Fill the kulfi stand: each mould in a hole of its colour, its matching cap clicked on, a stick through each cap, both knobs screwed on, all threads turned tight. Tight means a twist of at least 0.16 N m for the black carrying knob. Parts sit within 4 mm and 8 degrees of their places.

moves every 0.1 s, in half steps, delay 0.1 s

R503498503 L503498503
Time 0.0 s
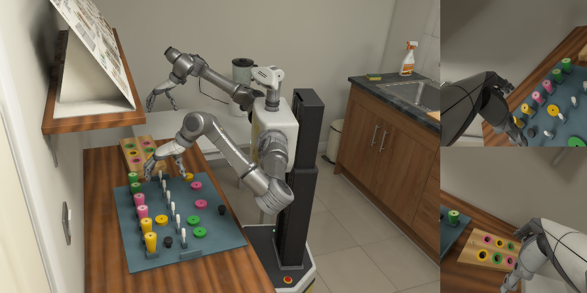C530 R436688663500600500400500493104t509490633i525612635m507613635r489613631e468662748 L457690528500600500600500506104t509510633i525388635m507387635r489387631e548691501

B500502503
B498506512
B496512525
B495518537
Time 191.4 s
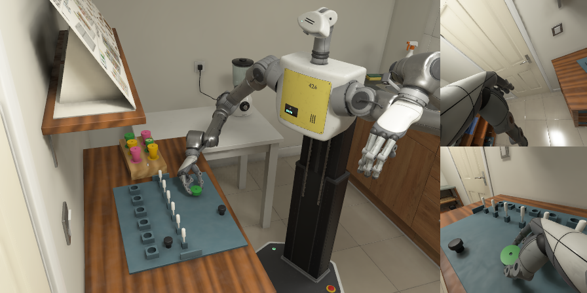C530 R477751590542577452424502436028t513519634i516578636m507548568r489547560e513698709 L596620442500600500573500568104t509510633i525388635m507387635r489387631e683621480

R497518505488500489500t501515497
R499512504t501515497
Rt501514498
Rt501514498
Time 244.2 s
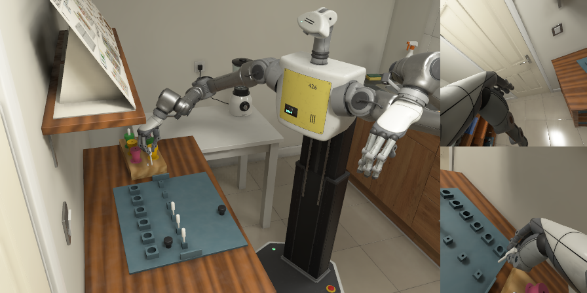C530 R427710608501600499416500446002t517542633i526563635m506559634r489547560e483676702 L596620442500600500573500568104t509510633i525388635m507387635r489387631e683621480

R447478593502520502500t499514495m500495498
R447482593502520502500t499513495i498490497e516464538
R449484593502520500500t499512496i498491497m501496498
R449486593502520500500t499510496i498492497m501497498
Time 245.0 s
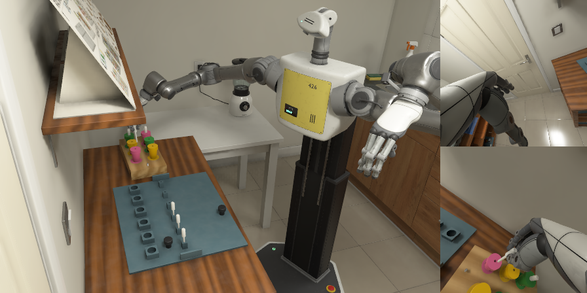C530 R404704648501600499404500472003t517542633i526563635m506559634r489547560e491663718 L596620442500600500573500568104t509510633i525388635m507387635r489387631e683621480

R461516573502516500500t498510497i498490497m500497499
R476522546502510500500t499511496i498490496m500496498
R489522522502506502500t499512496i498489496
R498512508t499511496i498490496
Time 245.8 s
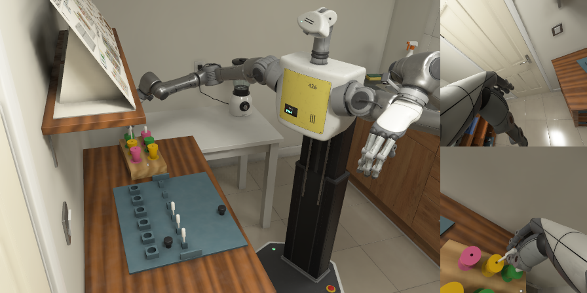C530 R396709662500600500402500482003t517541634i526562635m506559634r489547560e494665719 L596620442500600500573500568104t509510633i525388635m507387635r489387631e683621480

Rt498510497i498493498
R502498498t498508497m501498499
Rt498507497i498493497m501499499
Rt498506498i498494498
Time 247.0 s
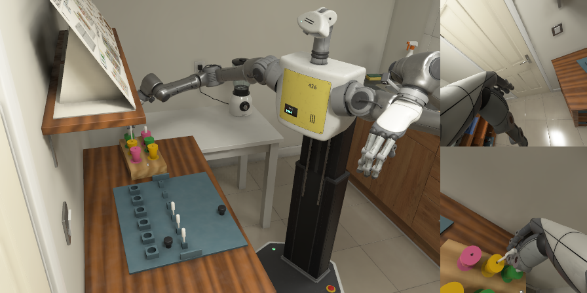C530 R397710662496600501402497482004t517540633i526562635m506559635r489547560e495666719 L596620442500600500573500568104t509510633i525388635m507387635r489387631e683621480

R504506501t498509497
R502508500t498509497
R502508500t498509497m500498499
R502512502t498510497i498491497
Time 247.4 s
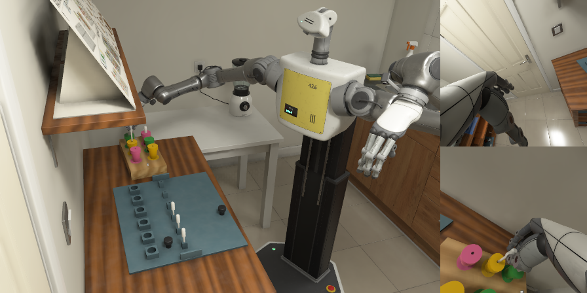C530 R397712662495600502402496482004t517541633i526562635m506559634r489547560e495668719 L596620442500600500573500568104t509510633i525388635m507387635r489387631e683621480

R502518500t498511497
R502516500t498511497
Rt498511496
Rt498510497
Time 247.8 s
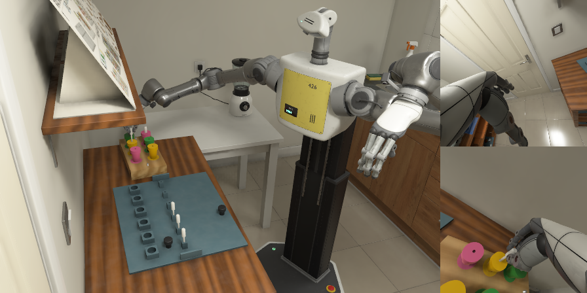C530 R397716662495600502402496482003t517541634i526562635m506559634r489547560e496670718 L596620442500600500573500568104t509510633i525388635m507387635r489387631e683621480

Rt497508497i498492497
Rt497508497
R502504500t497507497m501498499
R502514500t497508498i498491497
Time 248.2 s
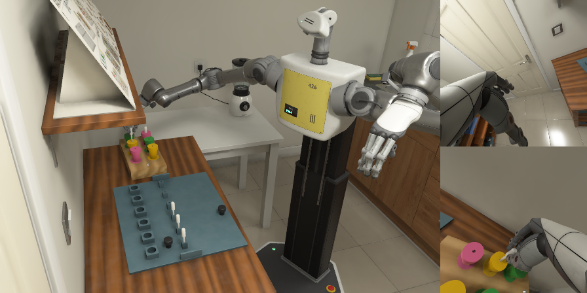C530 R397716662495600502402496482003t517541634i526562635m506559634r489547560e496670718 L596620442500600500573500568104t509510633i525388635m507387635r489387631e683621480

R502526500t497509497
R502538500t497510496
R504542501t499505498i499495498m500499499
R502532500t500499500i499500500m500499500
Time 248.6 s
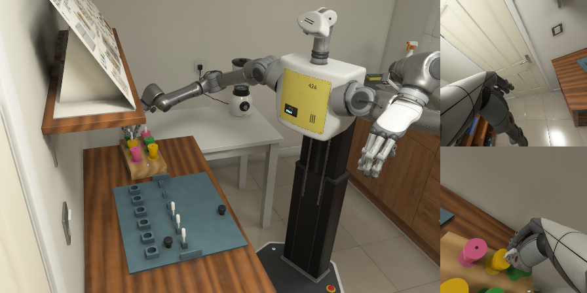C530 R397723662495600502402496482004t517541633i526562635m507559634r489547560e497673717 L596620442500600500573500568104t509510633i525388635m507387635r489387631e683621480

R502518500i500501500m500501500
Rt500499500
Rt500499500i500501500m500502500
Rt500499500m500502501
R502500502t499495500i499505500m500507501r500500501
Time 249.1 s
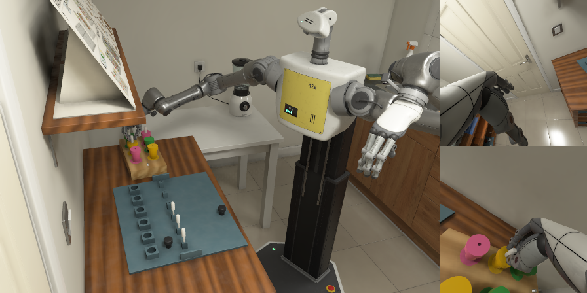C530 R397726662495600502402496482008t517539634i527565636m507560634r489547560e497676716 L596620442500600500573500568104t509510633i525388635m507387635r489387631e683621480

Rt499491500i500509499m500513500r500498505
R502492500t498491500i499509499m500512500r500497507
R502478500i500505500r500497507
R504464499m500502501r500499506
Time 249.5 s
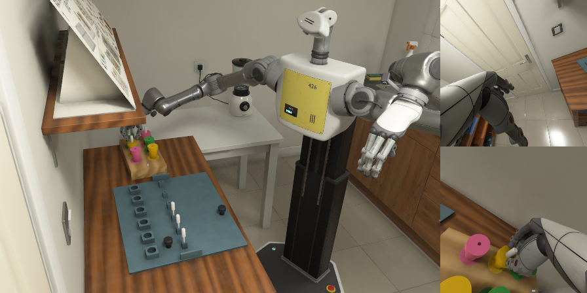C530 R397726662495600502402496482025t515531634i526572635m507572634r489545564e497676716 L595620442500600500573500568104t509510633i525388635m507387635r489387631e683621480

R508454492500498500500
R519452471500492500500t500499500r500500503
R533460444500484498500e485476501
R543472424500480498500e483484494
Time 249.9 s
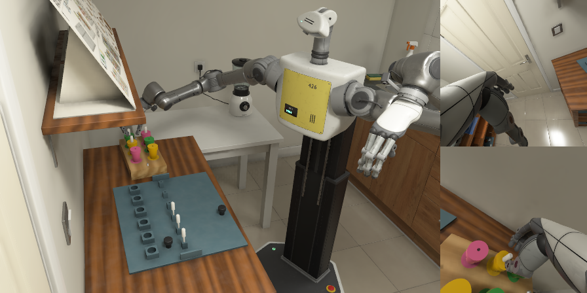C530 R399717659495600502402495480029t515529634i526574635m507574635r489544570e496672718 L596620442500600500573500568104t509510633i525388635m507387635r489387631e683621480

R548480410500478498500
R554486405500476498500
R554492403498474498500
R556498404498474498500
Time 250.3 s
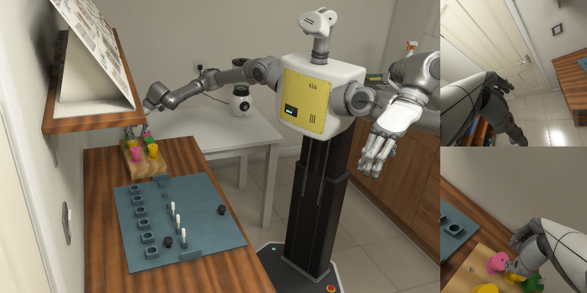C530 R409713640495600503407497464029t515528634i526574635m507574635r489544571e493670715 L596620442500600500573500568104t509510633i525388635m507387635r489387631e683621480

R554500405498476498500
R554500405499476496500
R554502403499474496500
R554504403498474498500
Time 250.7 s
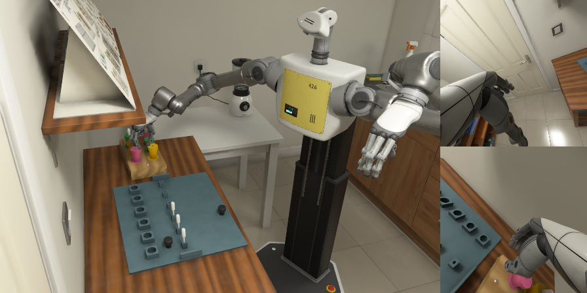C530 R420713619497600502415498448029t515528634i526574635m507574635r489544571e487674708 L596620442500600500573500568104t509510633i525388635m507387635r489387631e683621480

R554506405498474498500
R554508405498476498500
R554508405498476498500
R554510405498474498500
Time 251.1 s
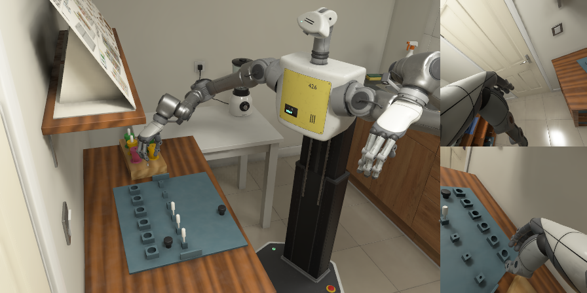C530 R431715598498600502426500433029t515528634i526574635m507574635r489544571e482679696 L596620442500600500573500568104t509510633i525388635m507387635r489387631e683621480

R554512405498474500500
R553514407498476500500
R553516407498476498500
R553520407498476498500
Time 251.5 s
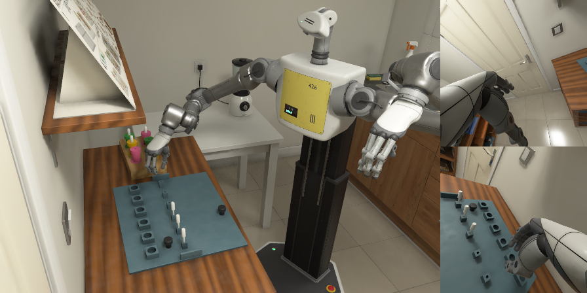C530 R443718577498600501440500420029t515528634i526574635m507574635r489544571e477685681 L596620442500600500573500568104t509510633i525388635m507387635r489387631e683621480

R553524409498476498500
R549530417498478500500
R543534425496480499500
R532534446496486499500
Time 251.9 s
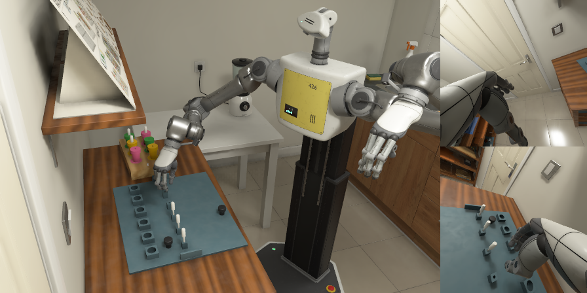C530 R455725555499600501456501410030t515528634i526574635m507574635r489544571e476693661 L596620442500600500573500568104t509510633i525388635m507387635r489387631e683621480

R517530471498492500500
R508520492
R502508500
hold
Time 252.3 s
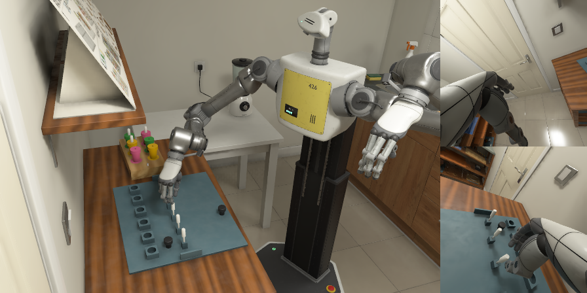C530 R458730548500600501461500408030t515528634i526574635m507574635r489544571e477695658 L596620442500600500573500568104t509510633i525388635m507387635r489387631e683621480

hold
hold
hold
hold
R499498506
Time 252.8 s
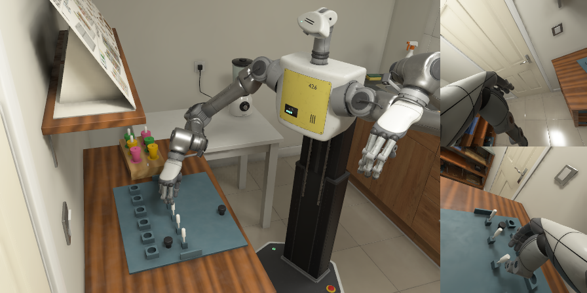C530 R458730548500600500461500408030t515528634i526574635m507574635r489544571e478695658 L596620442500600500573500568104t509510633i525388635m507387635r489387631e683621480

hold
hold
hold
R499506504
R499516504
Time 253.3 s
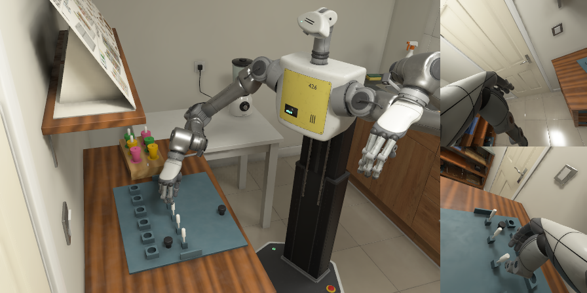C530 R458730549500600500461500408030t515528634i526574635m507574635r489544571e478695658 L596620442500600500573500568104t509510633i525388635m507387635r489387631e683621480

R501528504
R501534504i500499500m500498500
R501530504t501504501i500495500m500494500
R499520504t501507501i500492500m500491500
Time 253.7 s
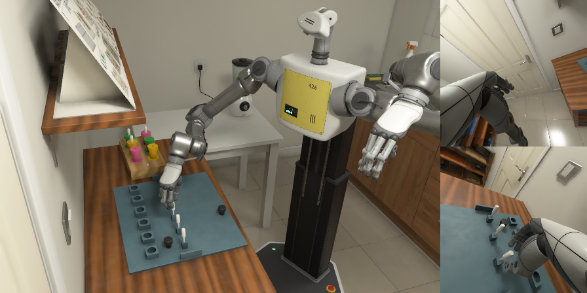C530 R458737549500600500461500408029t515528634i526573635m507573635r489544571e480698659 L596620442500600500573500568104t509510633i525388635m507387635r489387631e683621480

Rt502510500i500490500m500490500
R502502502t501505500i500495500m500494500
Rt501505500i500495500m500496500
Rt500500499i500499500
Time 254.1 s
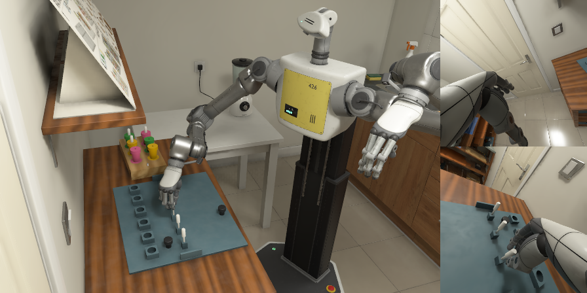C530 R458739549500600500461500408011t516537634i526564635m507563636r489544571e481698659 L596620442500600500573500568104t509510633i525388635m507387635r489387631e683621480

Rt501508498i499496499m500495498r500500499
Rt501516494i498492497m500492496r500500497
Rt502521492i498490496m499490495
R500496502t501519493i498489496r500500497
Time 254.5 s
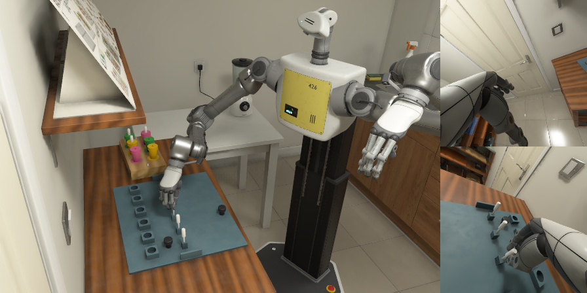C530 R458739549500600500461500408005t517539634i526563635m507559635r489544570e481698659 L596620442500600500573500568104t509510633i525388635m507387635r489387631e683621480

R500484502t501517494r500500497
R499470504t501516494i497488496m500496498r500500497
R501454506t500514495m501499500r500500497
R497442512t500512495i498490496m501500500r500501497
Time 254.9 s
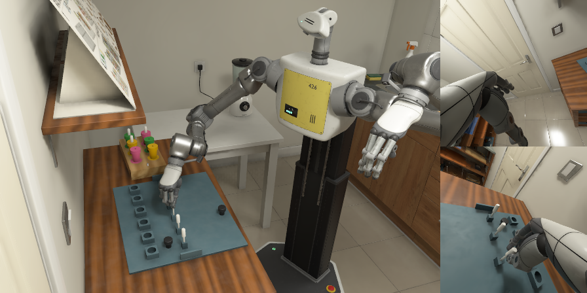C530 R458736549500600500461500408001t517542633i526563635m506555633r489544566e480697659 L596620442500600500573500568104t509510633i525388635m507387635r489387631e683621480

R488440536500506498500t500511496i498491497r500501497
R478444563500514498500t499509497m500501500r500501497
R471452586500520500500t499508498e491468568
R466458597500522500500t499508497i498489496r500501498
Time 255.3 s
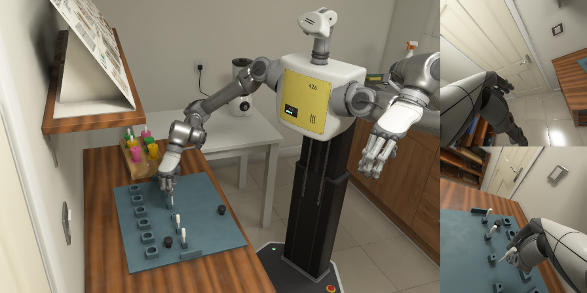C530 R455724556500600500457500410002t517542633i526564636m507556633r489545562e476692665 L596620442500600501573500568104t509510633i525388635m507387635r489387631e683621480

R465464603500522498500t499508497m500501501
R465468605500524498500t499508497i498490496r500502499
R465472605502524500500t499508498
R463474604502524500500t499509497i497490496
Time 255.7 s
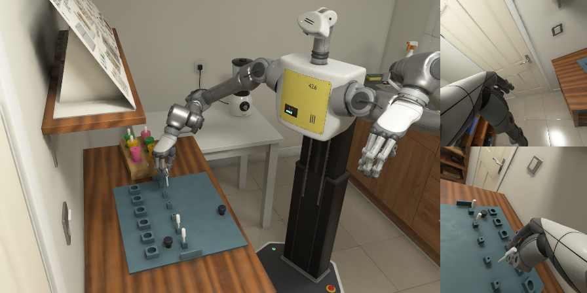C530 R447715580500600499440499420003t517541633i527563635m506557634r489547560e479683688 L596620442500600500573500568104t509510633i525388635m507387635r489387631e683621480

R462476606502524500500t499510497
R464476607500524500500t499509497
R464478607500524500500t499509497i498490497
R464482607502526498500t499508497i498491497
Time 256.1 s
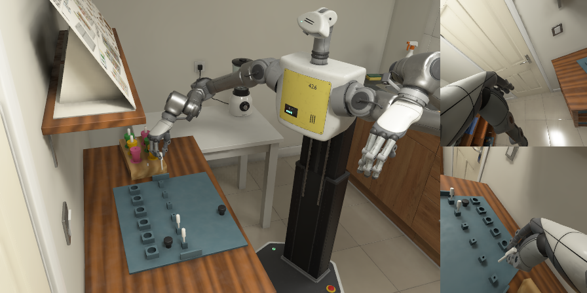C530 R440710599500600499429499430003t517541633i526564635m506557634r489547560e483676702 L596620442500600500573500568104t509510633i525388635m507387635r489387631e683621480

R462484606502526500500t498508497i498490497
R462484606502524500500t498508497i498491497
R464486607502524500500t498507497i498490496m500502501
R464488609502526500500t498507497
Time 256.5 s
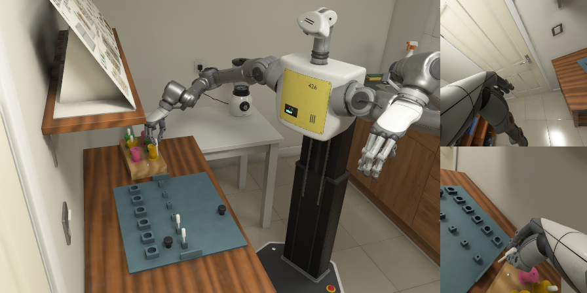C530 R432706622500600499417500444003t517541633i526563636m506557634r489547560e492667716 L596620442500600500573500568104t509510633i525388635m507387635r489387631e683621480

R463490611502526500500t498508497
R464492609502524500500t498511496i497489496m501501500
R464498609502524500500t499514496i497488496m500499500
R464502607502526500500t499515495i497487495
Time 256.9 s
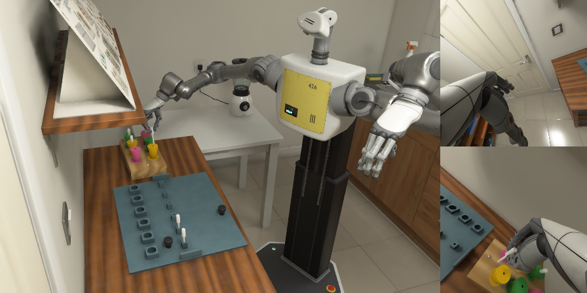C530 R425704645500600499408500460003t517541633i526563635m506557634r489547560e502663726 L596620442500600500573500568104t509510633i525388635m507387635r489387631e683621480

R466510599502524500500t499515495
R471518588502520500500t498513496i497488496
R483524560502514500500t498511496i497489496m501500500
R491522531502508500500t498509497i497490497m501501501
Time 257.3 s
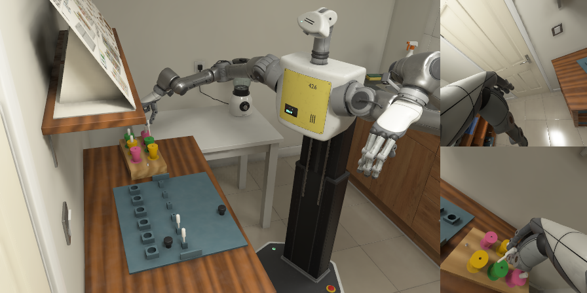C530 R417706666500600499403500476002t517542633i527563635m506557634r489547560e509664730 L596620442500600500573500568104t509510633i525388635m507387635r489387631e683621480

R497514512t497507498i498490497m501502501
Rt497506498i498491497
Rt497504499i498492498
Rt497503499i498494498m500502501r500499500
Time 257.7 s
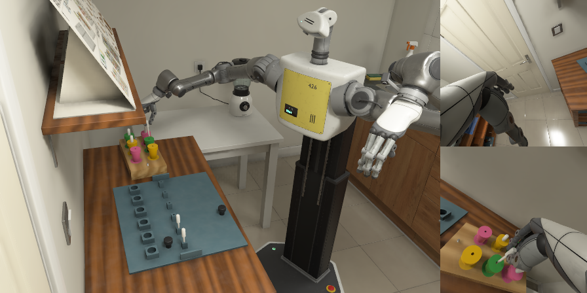C530 R416709670500600500402500479003t517541634i527563636m507557634r489547560e510665730 L595620442500600500573500568104t509510633i525388635m507387635r489387631e683621480

Rt497502499r500499501
Rt498501499i499496498m500503501r500499503
Rt498501499r500499504
R504498501t498502499
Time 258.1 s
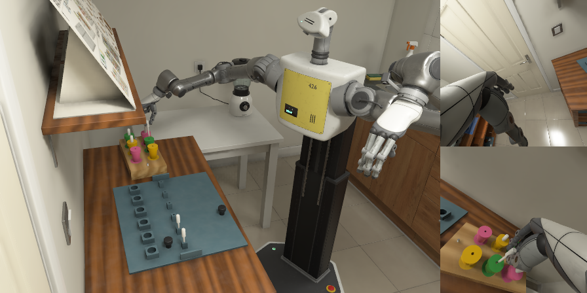C530 R416709670500600500402500479004t517540634i526563636m507557634r489546561e510665730 L596620442500600500573500568104t509510633i525388635m507387635r489387631e683621480

Rt498504499i498493498m500502501r500499502
Rt499507498i498492498m500499500r500500499
Rt499509498r500501498
Rt499509498m500497499r500501497
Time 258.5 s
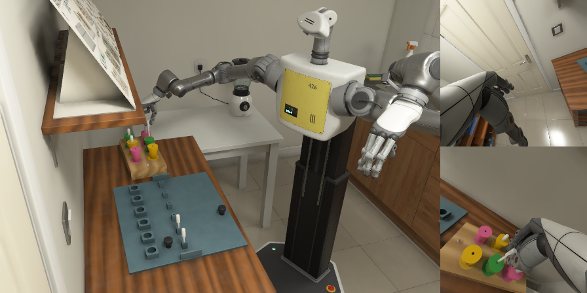C530 R416709670500600500402500479006t517539634i526562635m506559635r489545564e510666730 L596620442500600500573500568104t509510633i525388635m507387635r489387631e683621480

R502502500500500502500t499508498m500498499
R504504501501500504500t498506498i499495498m500499499r500500498
R506506501501500506500t498505498
R506506501501500506500t498503499i499496499m500501500r500500501
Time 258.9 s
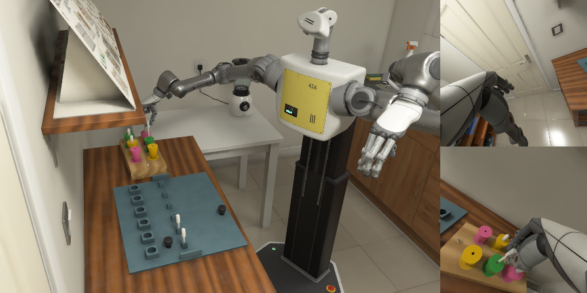C530 R416710670499600501402499479005t517539634i526562636m507559635r489546561e511666730 L596620442500600500573500568104t509510633i525388635m507387635r489387631e683621480

R504506501501500504500t498503499
R502506500t498505498i499495498m500499500r500499502
R502508502500500502500t498506498
R502510502t498506498m500499500
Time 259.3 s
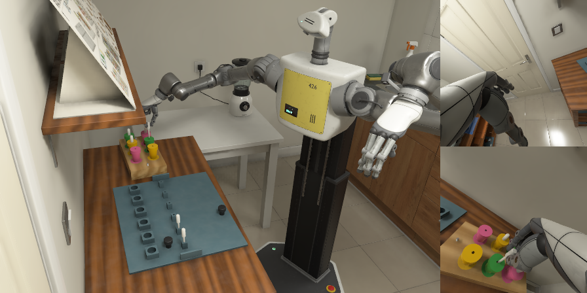C530 R417711670496600501402496479006t517538634i526562636m507560635r489546562e513669730 L596620442500600500573500568104t509510633i525388635m507387635r489387631e683621480

R502514500t498508498i499495498m500499499r500501499
R502518500t498509497i499494498m500498499
R502516500t498510497r500501498
Rt498510497i498493498m500497499
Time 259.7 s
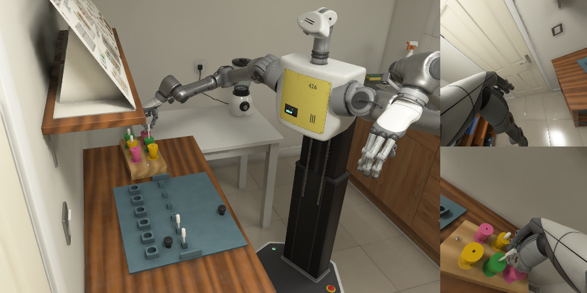C530 R416715670495600501402496479005t517539634i526562635m507559635r489546562e514671729 L596620442500600500573500568104t509510633i525388635m507387635r489387631e683621480

Rt498509497
Rt498509497
Rt498508497m500498499
R502504502t498507498
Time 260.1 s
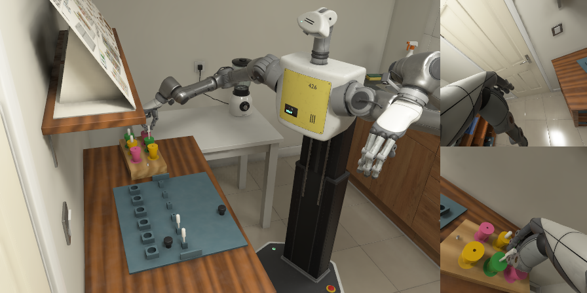C530 R416716670495600501402496479005t517539634i526562636m507559635r489546561e514672729 L596620442500600500573500568104t509510633i525388635m507387635r489387631e683621480

R502512502t498507498i499494498m500499500
R502526500t498508498
R502540500t498508498
R502540500t499504499i499497499
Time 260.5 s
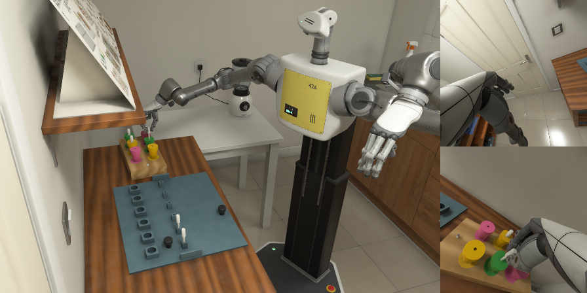C530 R416719670495600501402496479005t517539634i526562635m507559635r489546561e514673728 L596620442500600500573500568104t509510633i525388635m507387635r489387631e683621480

R502532500t500499500i499500500m500500499
R502518500i500501500
Rt500499500m500501500
Rt500499500i500501500m500502501
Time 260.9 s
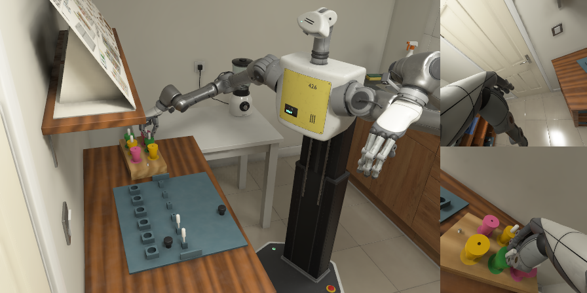C530 R416726670495600501402496479007t516537634i526563636m507559635r489546561e515678727 L596620442500600500573500568104t509510633i525388635m507387635r489387631e683621480

Ri500501500
Rt499496500i500505500m500506500r500500501
Rt499492500i500508500m500511500r500498505
R502492502t499491500i500509500m500512500r500499506
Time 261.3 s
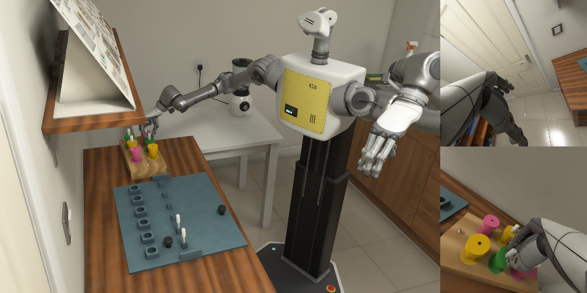C530 R416726670495600501402496479011t516536634i526565636m507562636r489546561e515678727 L596620442500600500573500568104t509510633i525388635m507387635r489387631e683621480

R502480502t499494500r500499506
R504468499r500499506
R506456493500498500500
R512454474500494500500r500499503
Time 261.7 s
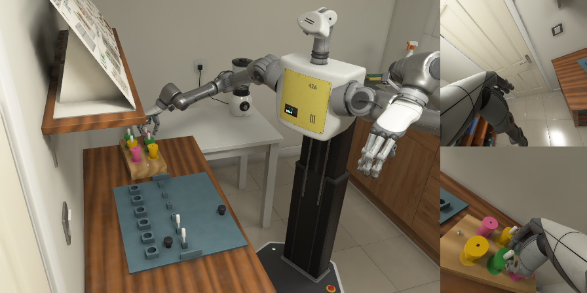C530 R417723670495600501402495480030t515528634i526574636m507574636r489544568e515676727 L596620442500600500573500568104t509510633i525388635m507387635r489387631e683621480

R520462445502488498500
R528472420500482498500
R533480407500480498500
R536486401500480498500
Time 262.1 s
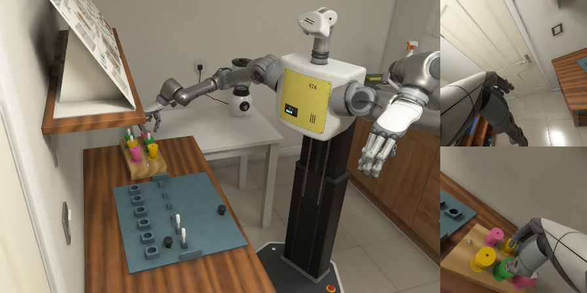C530 R420715658495600501404496471030t515527634i526574636m507574636r489543571e510672727 L596620442500600500573500568104t509510633i525388635m507387635r489387631e683621480

R538490400500478498500
R538494400498478498500
R536496401498478498500
R536498399498478498500
